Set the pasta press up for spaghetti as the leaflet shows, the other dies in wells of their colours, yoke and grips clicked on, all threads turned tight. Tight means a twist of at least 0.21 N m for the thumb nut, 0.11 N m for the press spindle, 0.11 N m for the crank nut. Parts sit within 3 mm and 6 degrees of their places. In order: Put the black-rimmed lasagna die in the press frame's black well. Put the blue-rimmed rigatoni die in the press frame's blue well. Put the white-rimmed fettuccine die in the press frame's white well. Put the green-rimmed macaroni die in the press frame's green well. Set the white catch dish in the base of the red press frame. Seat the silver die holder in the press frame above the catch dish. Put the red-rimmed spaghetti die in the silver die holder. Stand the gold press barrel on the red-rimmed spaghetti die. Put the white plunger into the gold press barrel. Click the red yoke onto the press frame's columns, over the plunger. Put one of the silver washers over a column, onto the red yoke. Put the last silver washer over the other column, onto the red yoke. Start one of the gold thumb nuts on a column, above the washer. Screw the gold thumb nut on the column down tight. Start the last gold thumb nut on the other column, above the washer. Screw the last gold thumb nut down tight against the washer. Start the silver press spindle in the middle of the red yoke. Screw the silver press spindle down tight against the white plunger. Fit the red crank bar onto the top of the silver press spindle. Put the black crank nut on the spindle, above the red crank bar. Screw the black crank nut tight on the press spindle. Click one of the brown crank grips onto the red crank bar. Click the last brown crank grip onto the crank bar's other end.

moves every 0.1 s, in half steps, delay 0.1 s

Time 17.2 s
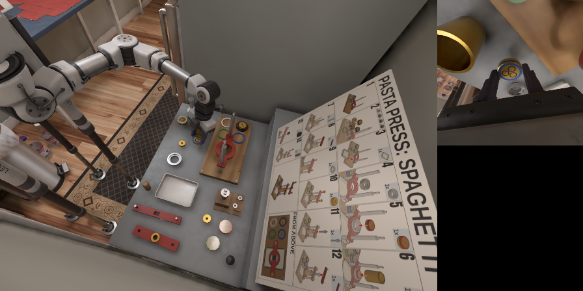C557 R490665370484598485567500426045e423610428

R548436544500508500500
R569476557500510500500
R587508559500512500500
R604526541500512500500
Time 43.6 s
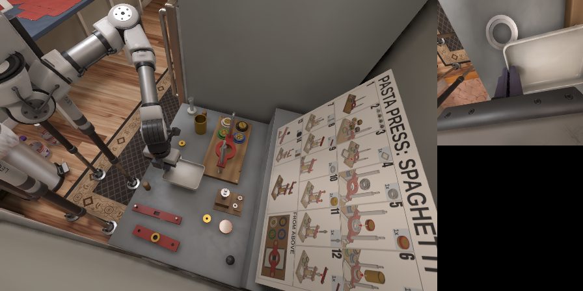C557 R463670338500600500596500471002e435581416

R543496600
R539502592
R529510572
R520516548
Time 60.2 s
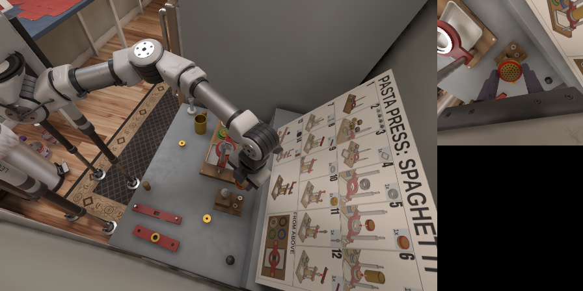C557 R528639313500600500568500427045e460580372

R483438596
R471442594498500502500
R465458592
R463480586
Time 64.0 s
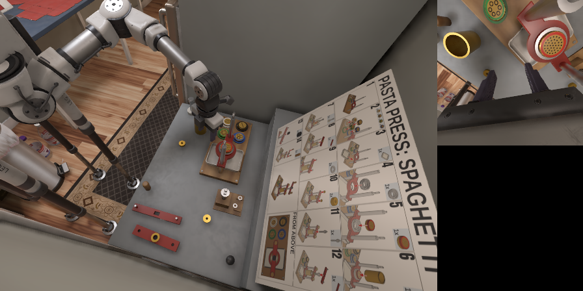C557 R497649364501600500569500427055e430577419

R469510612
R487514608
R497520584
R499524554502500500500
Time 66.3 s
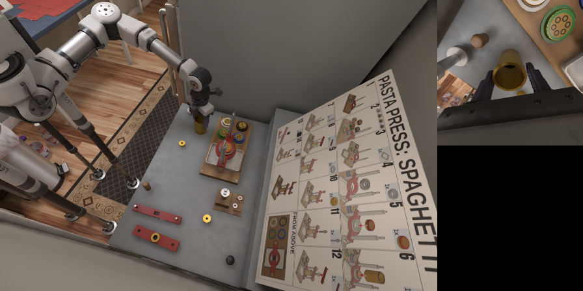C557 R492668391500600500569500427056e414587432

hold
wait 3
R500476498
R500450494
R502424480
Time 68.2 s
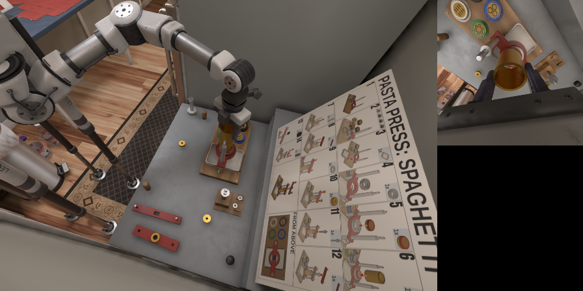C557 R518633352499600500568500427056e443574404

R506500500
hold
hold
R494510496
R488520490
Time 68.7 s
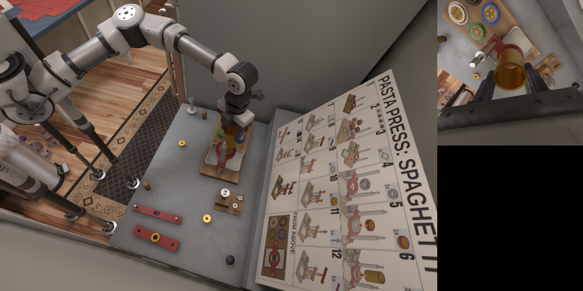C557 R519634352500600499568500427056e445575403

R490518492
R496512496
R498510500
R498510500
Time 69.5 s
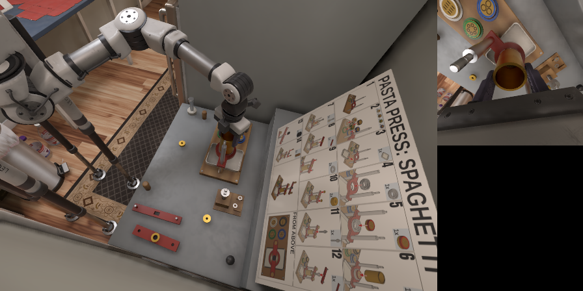C557 R517641350500600500568500427056e445578404

hold
R500502500500500500510
hold
hold
hold
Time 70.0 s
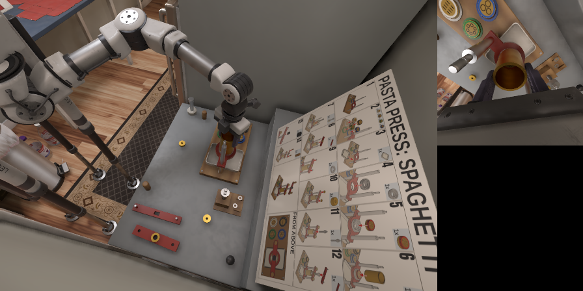C557 R517641350500600499568499427056e445578404

hold
hold
R500488500
R500468500
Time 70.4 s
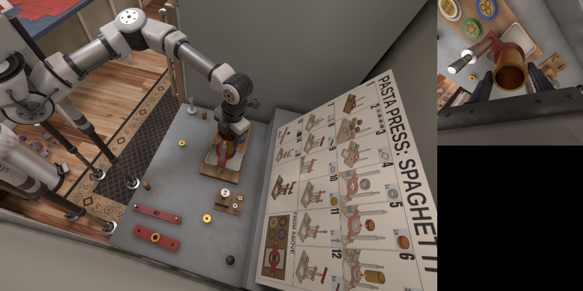C557 R517641350500600499568499427066e445578404

R498456504
R492458514
R482468536502500498500
R467476562504500496500
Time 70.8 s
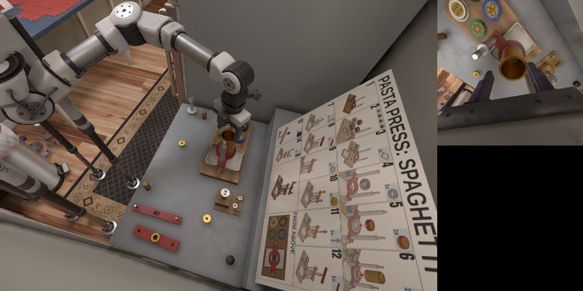C557 R516632352500600500568499427066e443574404

R453484586506500496475e437492563
R447492600506500494500e425506573
R445502603506500494500e417506571
R443508603506500494500
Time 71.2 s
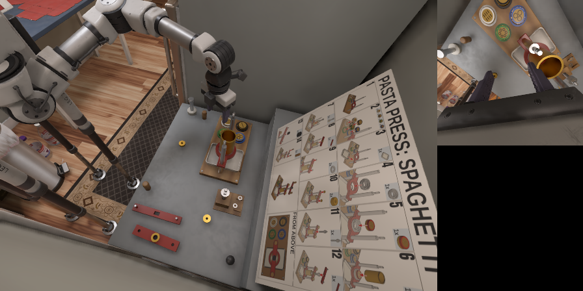C557 R506630372505600504568499427065e430572417

R443518603508500494500
R445528601508500494500
R447538600508500494500
R447544598506500492500
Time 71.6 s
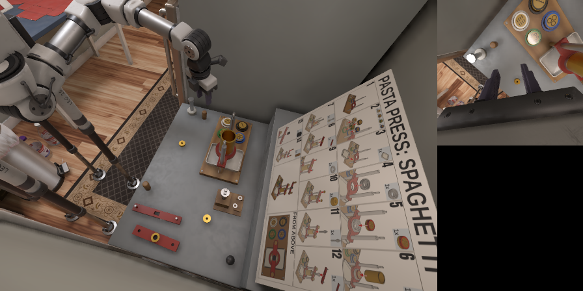C557 R494635394510599510568500427041e411573430

R449550594506500492500
R451554588506500494500
R459552572506500496500
R472544548
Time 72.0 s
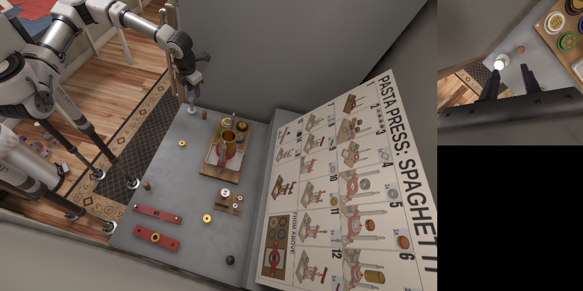C557 R484646414516598514568500427041e393578437

R486530526
R494516510
hold
hold
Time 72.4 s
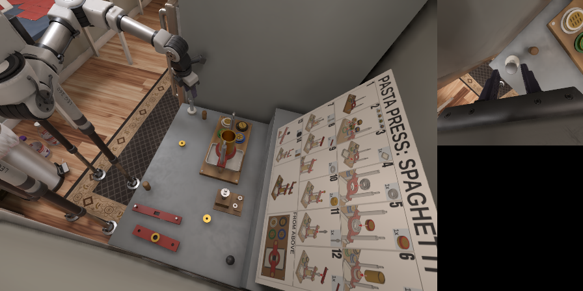C557 R481651419516598515568500427041e387581439

hold
R500518498
R500536498
R500542498
R502536498
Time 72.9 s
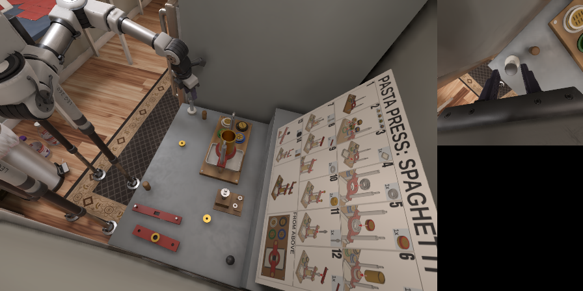C557 R481655419516598515569500427041e388583439

R500528498
R500522498
hold
R500504500
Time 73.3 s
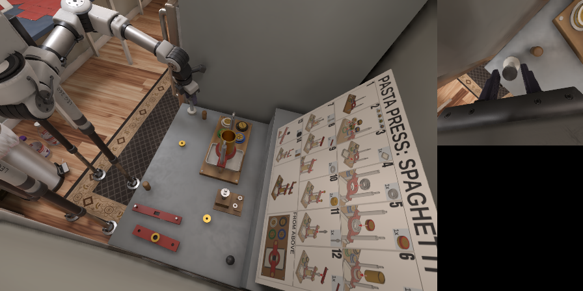C557 R481662419516598515569500427041e389586440

hold
R500500500500500500471
hold
hold
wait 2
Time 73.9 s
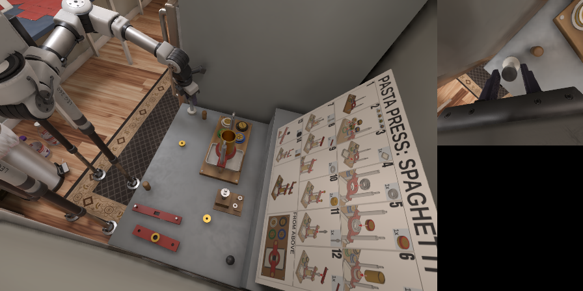C557 R481662419516598515569500427034e389587440

hold
hold
hold
R502478498
R506454490
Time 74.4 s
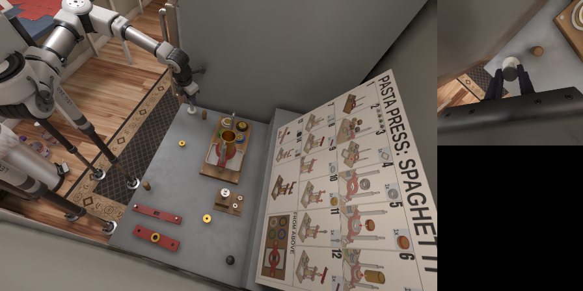C557 R481662419516598515569500427027e389587440

R516434470
R528422450
R539416434502498498500
R543414426
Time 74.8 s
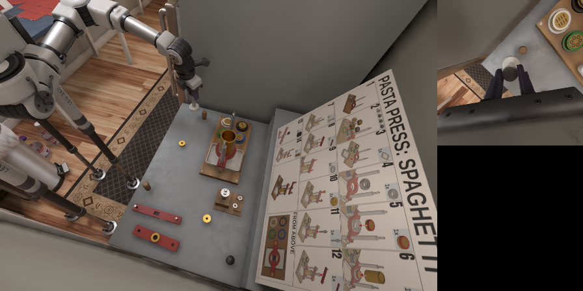C557 R485647411516598515569500427027e393580438

R545414422500500500500
R545416420e566472467
R547420416e572496469
R549424414e576494463
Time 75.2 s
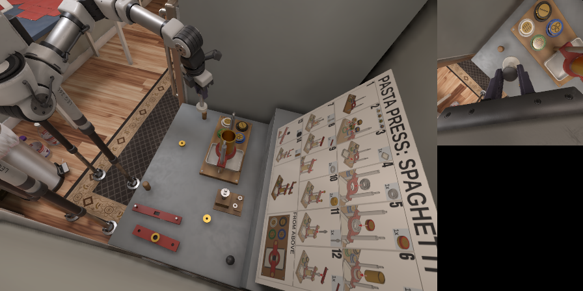C557 R495629393516597516569500427027e406571431

R551430412
R553436408
R553444404
R555450403
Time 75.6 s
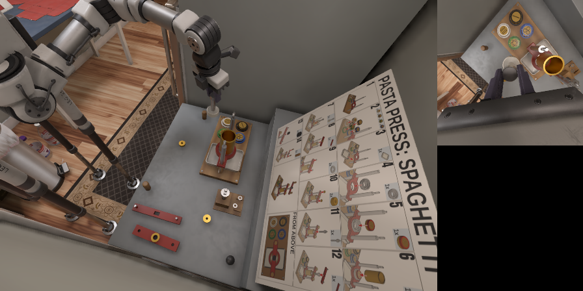C557 R506614373516598515569500427027e423567421

R553462404
R549476412502500498500
R535500438
R520518464
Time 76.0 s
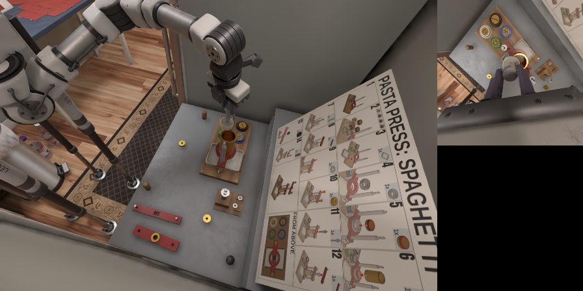C557 R516607353516597516569501427027e438563404

R508518486
R502506496
hold
hold
R498512500498500500500
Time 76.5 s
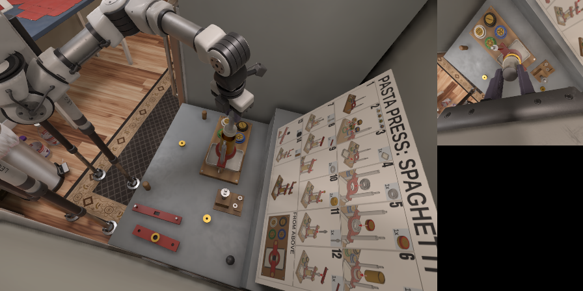C557 R518610350517597516569500427027e442565401

R496524500496500498500
R496522502
R498512502498500500500
R500510500
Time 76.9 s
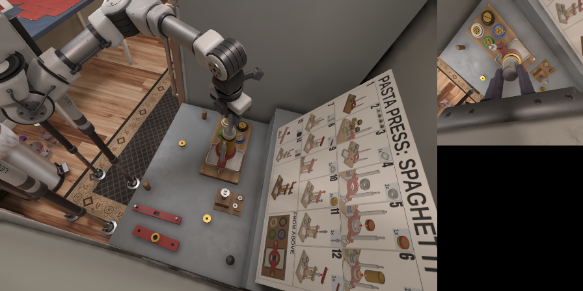C557 R517614351517597514569498427027e441567403

R500512500
R500516500
R500520500
R500526498
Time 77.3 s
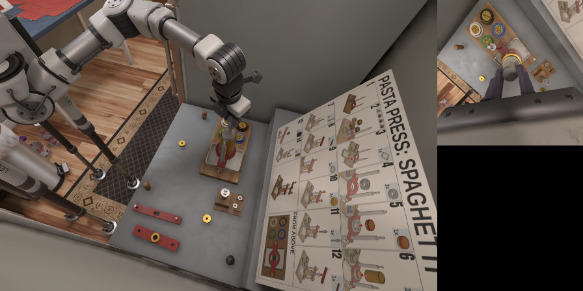C557 R518617351517598514569498427027e441568403

R498532498
R498540498
R500544500
R500540500
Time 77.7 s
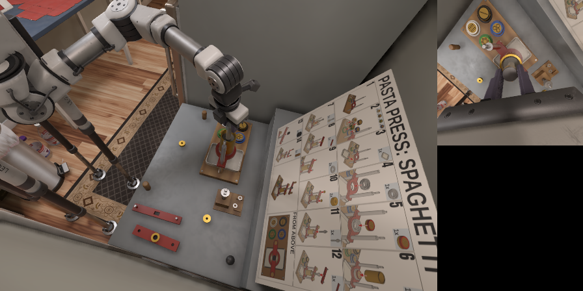C557 R518624350517598514569498427027e442571404

R500530500
R500520500
R500514500
R500510500
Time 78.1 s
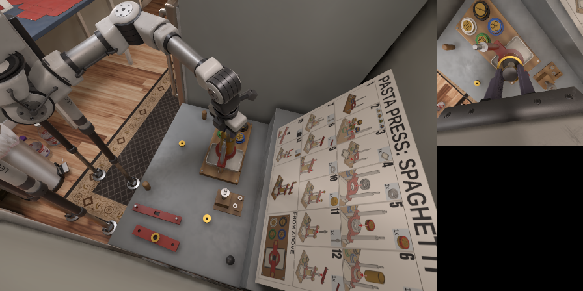C557 R518631350517598514569498428027e443575405

R498508500
R498504500
hold
R500500500
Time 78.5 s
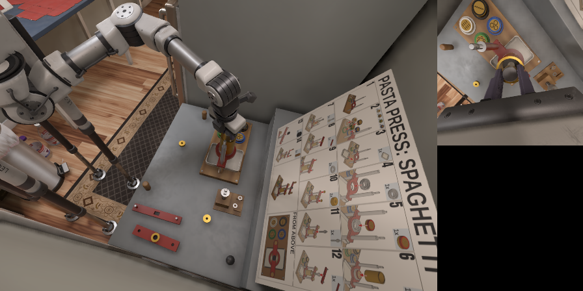C557 R518633350517598514569498428027e443575405

hold
R500502500500500500510
hold
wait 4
R500496500
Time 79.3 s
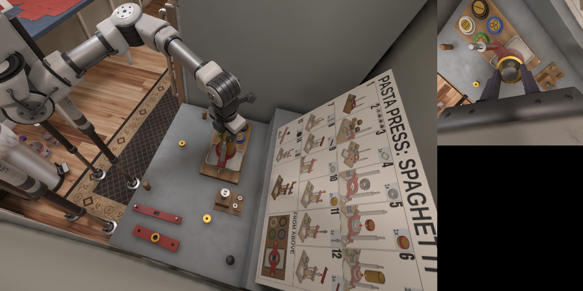C557 R518634350517598514569498428037e443576405

R500478500
R500456498500502500500
R490438486500508502500
R476434468498514502500
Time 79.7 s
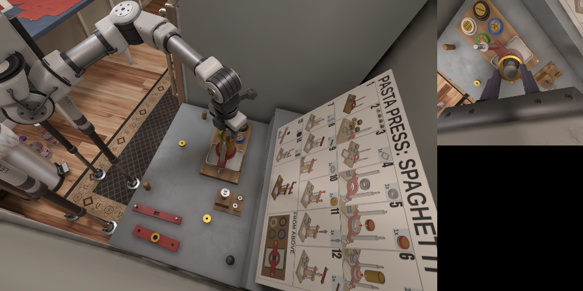C557 R518629350517598513568498427037e442573405

R457446440496522504500
R439466419496526506500
R429486407496530506500
R425502405494534506508
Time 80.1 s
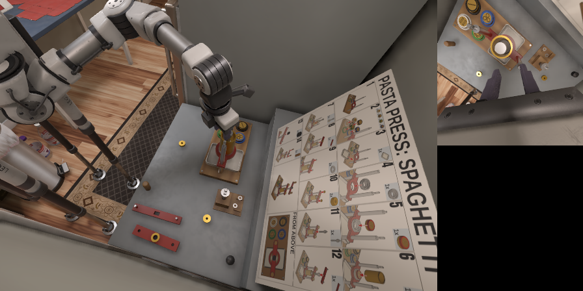C557 R508617338516598509557498418037e442568403

R425516405494536508500
R427528405494536508500
R431542407492538508500
R433554413492538508500
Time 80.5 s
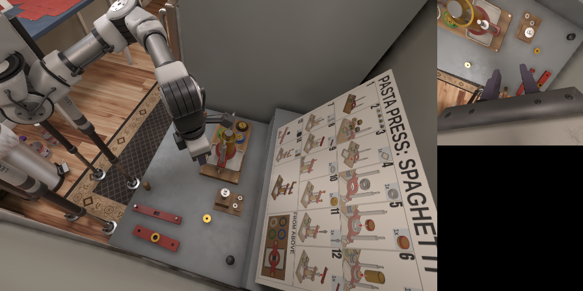C557 R492620318513599502533497406037e445569398

R437566421494538508500
R439574425494538508500
R441580429494538508500
R445584431494536506500
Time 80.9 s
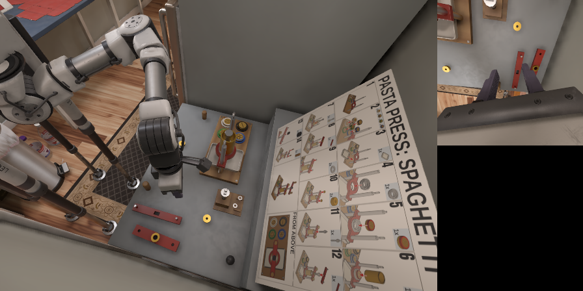C557 R478634300507600494505494400045e452578392

R445584433494534506500
R445584433494534506500
R449584438494530506500
R453582446496524504500
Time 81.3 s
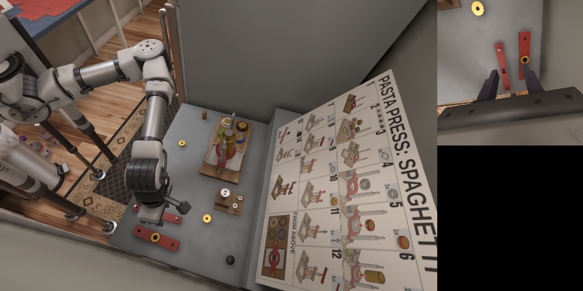C557 R466653286500599489479489403045e459589382

R464568460498518504500
R478550476498512502500
R490526488
hold
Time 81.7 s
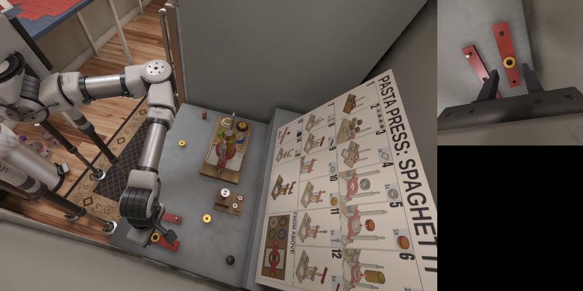C557 R458668277495599488466487407045e462599373

hold
hold
hold
R502520500
R502540500500498500500
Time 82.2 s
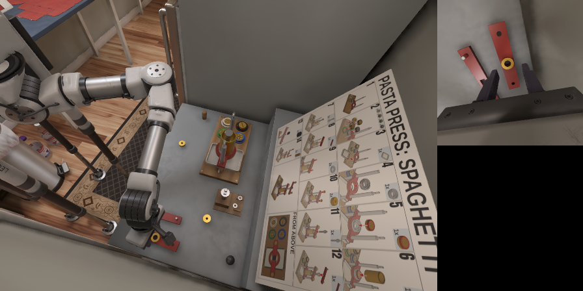C557 R458668276495599487465486407045e463599373

R502544500
R500538500
R500530500
R498524500
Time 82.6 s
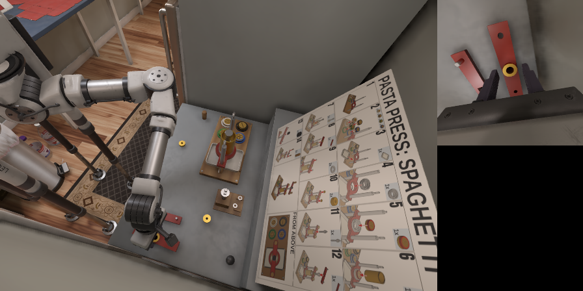C557 R458677276496599487466486407045e463603372

R500512500
R500504500
hold
R500500500500500500471
hold
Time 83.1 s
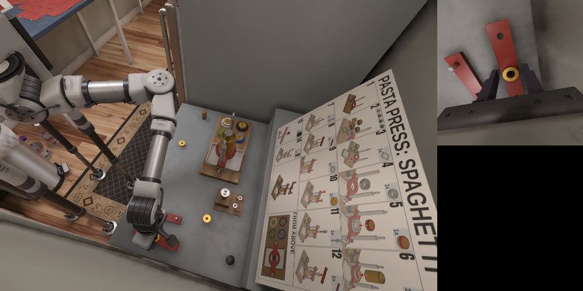C557 R458680276496599487466486407045e463605372

hold
hold
hold
hold
hold
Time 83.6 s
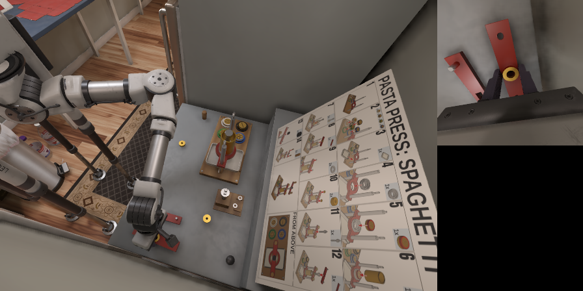C557 R458680276496599487466486407033e463605372

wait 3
R502474502500496500500
R504446506500490502500
R514418518502480502500
R526404536502468502500
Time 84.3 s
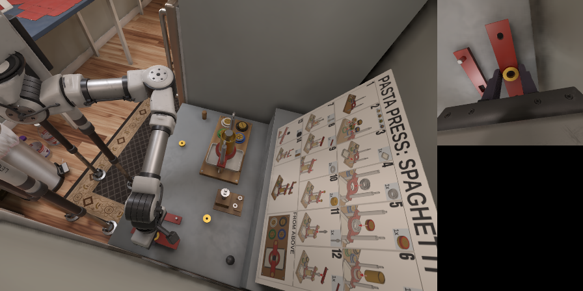C557 R459673277495599487471486405033e463602373

R539402554504458500500
R547410568504454502500
R553418577504450502500
R555424581504444502500
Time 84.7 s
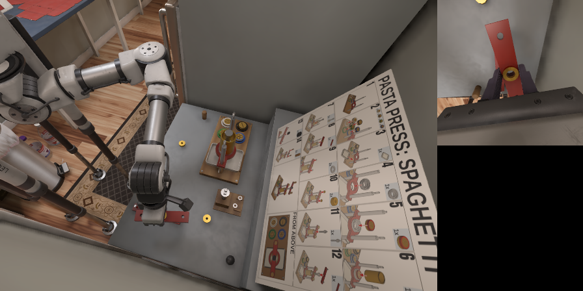C557 R467653290498599489503489401033e459590384

R557428583506442502500
R557430585506442502500
R559436589506442502500
R559440591506442502500
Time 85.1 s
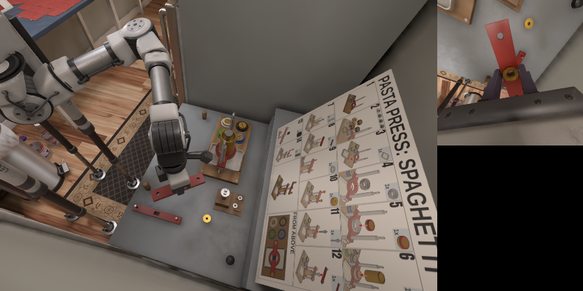C557 R480638308500600492545493411033e451580396

R561446593506442502500
R563452595506442502500
R563458597504446502500
R563462597504450502500
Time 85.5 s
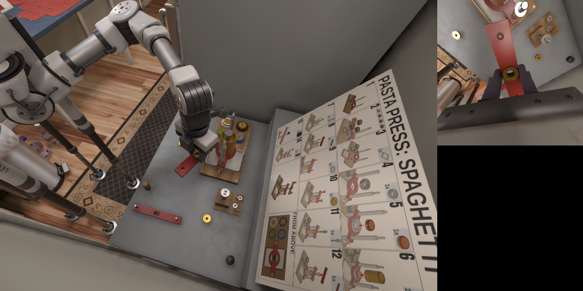C557 R493627328501600496579497438033e443573404

R561464597506456500500
R557466591506462500500
R545474572504472500500
R534482550502482500500
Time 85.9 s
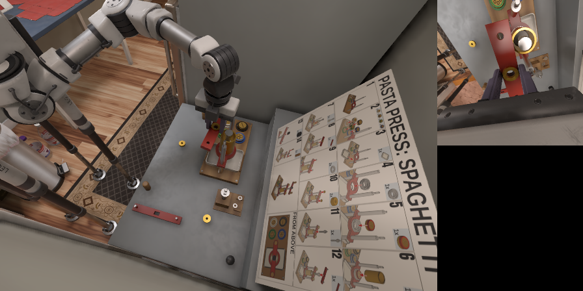C557 R506619348500600499594500466033e439570407

R518488524
R504494506500498500500
hold
hold
R514498496498500492500
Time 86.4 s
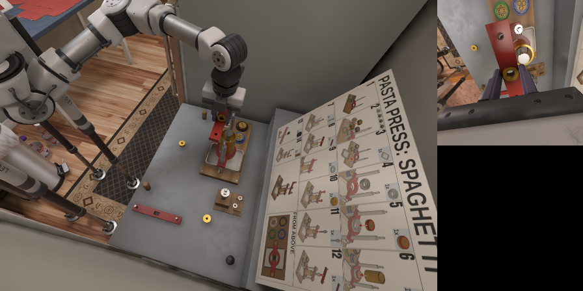C557 R509618353500600500596500472033e438569408

R528498492496500486500
R532500490496500484500
R530500490496500486500
R520502494496500490500
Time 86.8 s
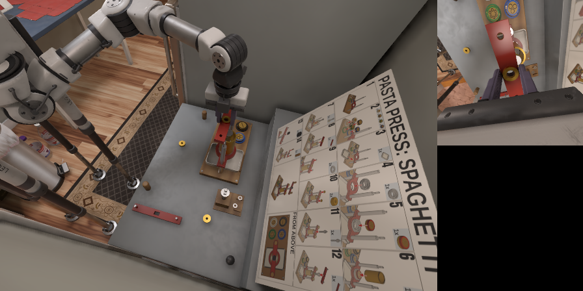C557 R514618351508600497596492472033e439570408

R508504496
R502508498
R500510500500500498500
R500514500
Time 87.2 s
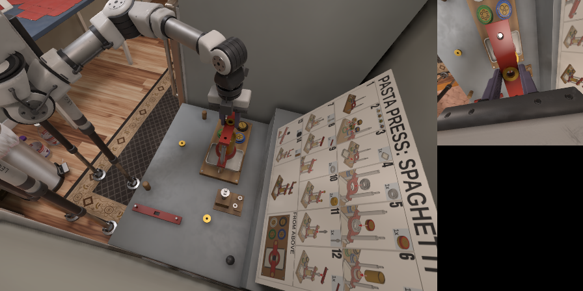C557 R517620350512599496595487472033e439571408

R498516500
R498518500
R500518500
R500514500
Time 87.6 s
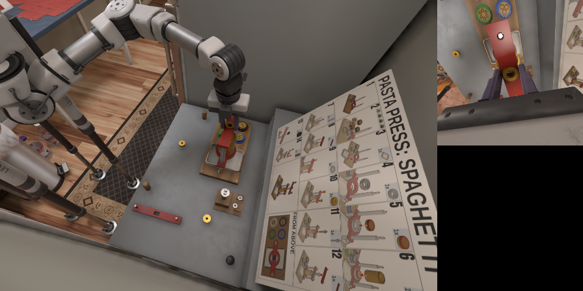C557 R517624350513599496595486472033e439573409

R500512500
hold
R498502500
hold
